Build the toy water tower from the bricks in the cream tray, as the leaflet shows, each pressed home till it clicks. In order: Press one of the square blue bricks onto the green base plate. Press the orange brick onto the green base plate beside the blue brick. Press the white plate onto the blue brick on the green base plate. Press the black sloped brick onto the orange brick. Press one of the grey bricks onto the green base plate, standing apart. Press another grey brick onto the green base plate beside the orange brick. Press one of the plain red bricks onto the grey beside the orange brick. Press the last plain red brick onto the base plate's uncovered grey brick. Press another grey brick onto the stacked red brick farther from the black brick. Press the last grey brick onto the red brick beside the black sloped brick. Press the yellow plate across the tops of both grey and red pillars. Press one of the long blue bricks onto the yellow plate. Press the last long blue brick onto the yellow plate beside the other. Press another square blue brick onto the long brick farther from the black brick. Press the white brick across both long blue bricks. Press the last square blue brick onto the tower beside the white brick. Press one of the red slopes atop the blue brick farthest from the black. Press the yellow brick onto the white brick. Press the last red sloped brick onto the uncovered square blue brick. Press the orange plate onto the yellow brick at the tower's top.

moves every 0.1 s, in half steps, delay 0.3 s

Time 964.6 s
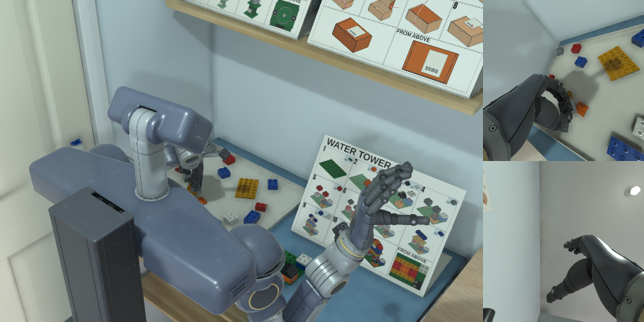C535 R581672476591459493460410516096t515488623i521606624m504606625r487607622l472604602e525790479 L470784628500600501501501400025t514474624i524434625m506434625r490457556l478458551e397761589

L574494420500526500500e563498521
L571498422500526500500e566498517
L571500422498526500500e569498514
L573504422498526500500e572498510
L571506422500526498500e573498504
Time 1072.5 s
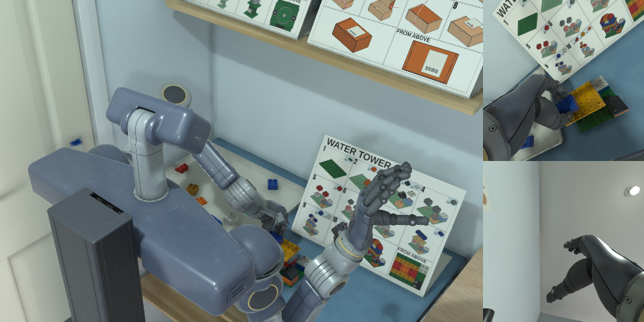C535 R581671476591458493460410516096t515488623i521606624m504606625r487607622l472604602e525790479 L524782568501600500435501424025t515474624i524434625m507433624r490457556l478458551e458698601

Lt500501500i500499500m500499500
Lt500502500i500498500m500498500
Lt500503500i500497500m500497500
Lt500503500i500496500m500497500
Lt500504500i500495500m500496500r500502503l500502503
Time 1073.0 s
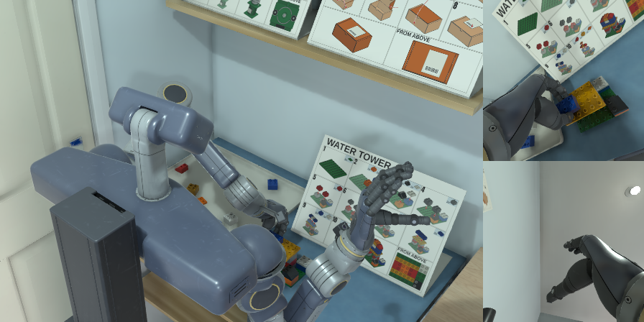C535 R581672476591459493460410516096t515488623i521606624m504606625r487607622l472604602e526790479 L524781569500600500435500424029t516476624i524432625m507432625r490457556l478458551e457698601

Li500498500m500498500r500502507l500501503
Lr500500505l501502506
Lt499500500r500500502l501500503
Lt500499500r500500502l500500503
Ll500500502
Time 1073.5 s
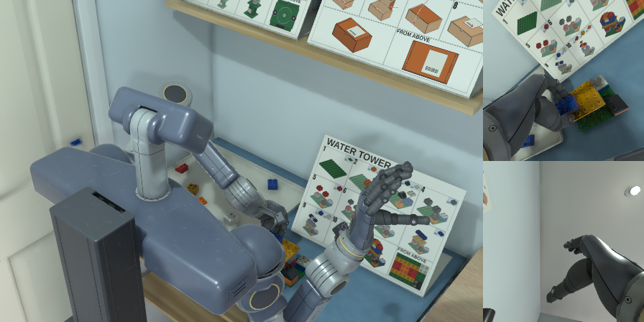C535 R581672476591459493460410516096t515488623i521606624m504606625r487607622l472604602e526790479 L524782568500600499435500424038t515480624i524427625m507428625r490459561l478459554e457698601

Lr500500502
L498498498r500500502
L498486498l500500501
L498472500t500502500i500498500m500498500
L492462506r500501501e480472499
L480460514500502500500l501501501e464472504
L458474531500504500500e431500525
